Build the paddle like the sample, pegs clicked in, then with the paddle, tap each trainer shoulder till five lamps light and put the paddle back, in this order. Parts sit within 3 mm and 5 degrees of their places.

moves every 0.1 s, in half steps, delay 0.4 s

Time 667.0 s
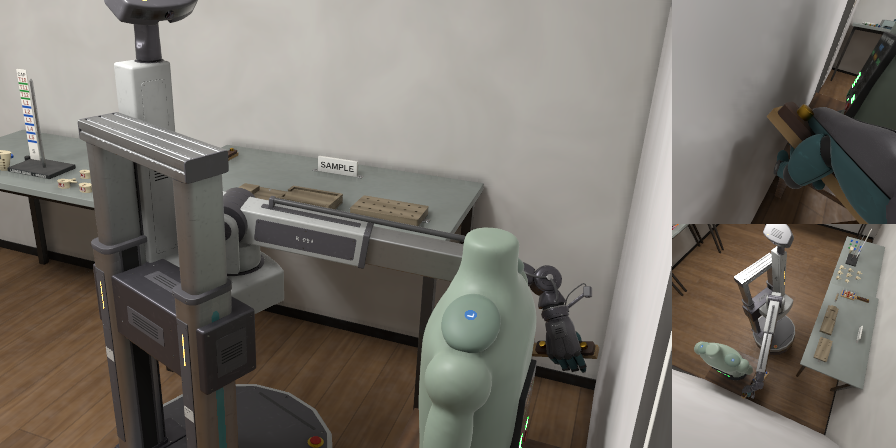C523 R653740601548588494475507403000t517548611i519533573m505528574r494528567l486522572e609693635

R501496502502500503500
hold
hold
hold
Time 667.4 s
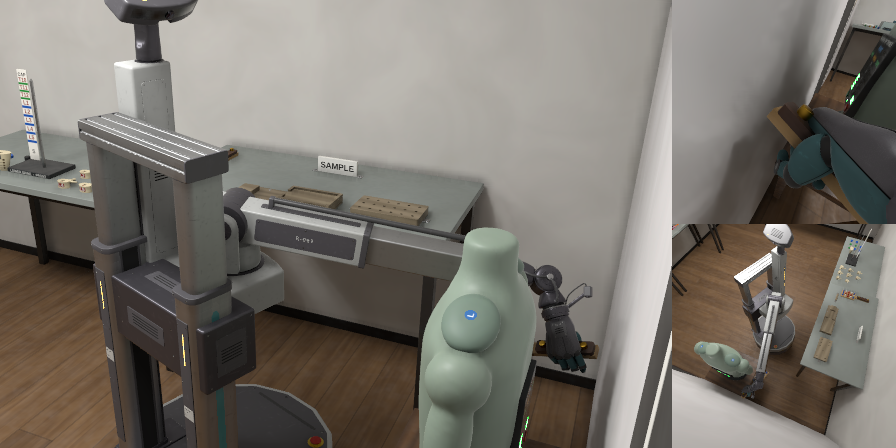C523 R653740600547588494475507403000t517548611i519533574m505528574r494528567l486522572e609692635

hold
R496500505502500506500
R491506521496498512500
R480516541491496519500
R469522566482494527500
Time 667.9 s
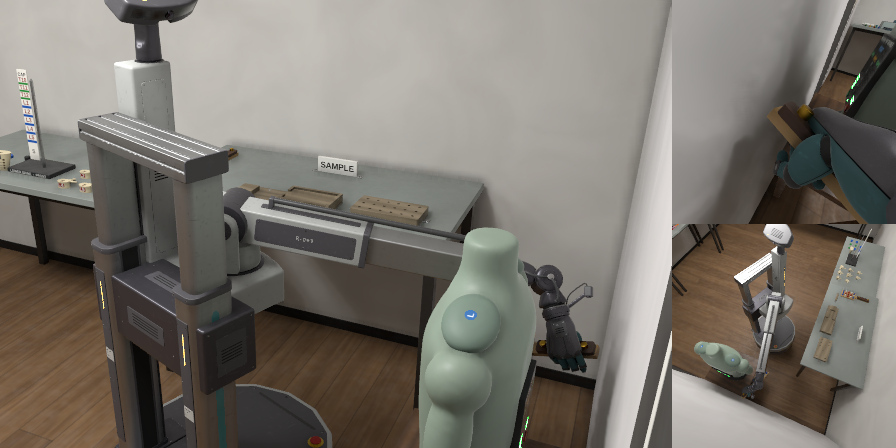C523 R653740600547588494475507403000t517547612i519531574m505528574r494528567l486522572e609692635

R457524584475492535500
R452510598467488540500
R449492600464484543500
R452460595464478543500
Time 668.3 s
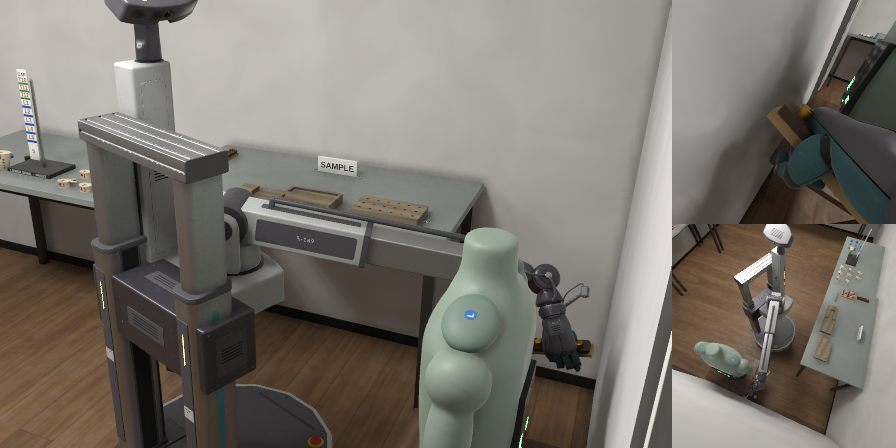C523 R650743606540591491476500403000t517547612i519531574m505528574r494528567l486522572e609694639

R457430585468472542500
R461398567473468541500i500500499
R467380550476466542500
R469368532477464543500
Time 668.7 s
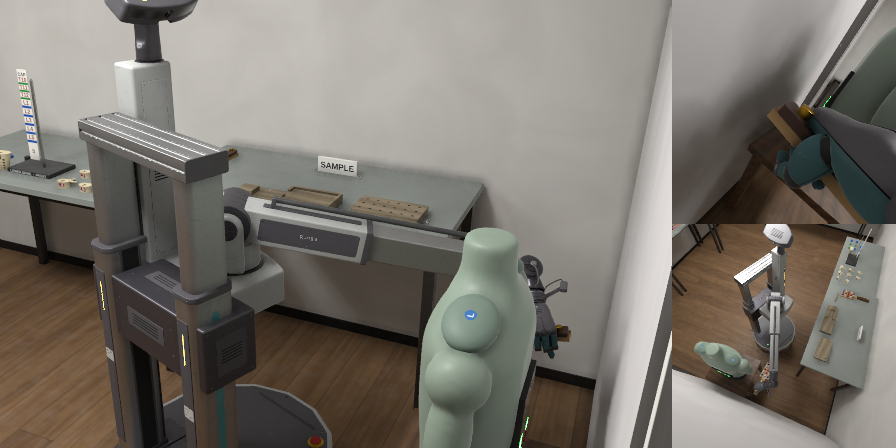C523 R639744624518594471489472405000t517547612i519531574m505528574r494528567l486522572e606701662

R467364516477464543500
R464362501477466543500
R460364489476468546500i499500500
R457370477475472547500
